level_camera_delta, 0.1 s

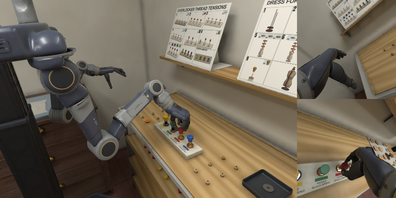R 109 502 762, 0 100 1, 99 1 -17, 12, tips 15 28 124, 16 65 125, 7 45 63, -10 42 56, -22 41 51. L -231 388 1187, 45 87 21, -78 50 -37, 96, tips 15 12 123, 21 -106 124, 4 -106 125, -13 -107 122, -28 -104 102. Base. Camera 589, -3 41 91, 100 8 0

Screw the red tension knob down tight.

R500501501498554500488t503517495i502483495m500499500r500500500l500500500 L500500500 B500500500
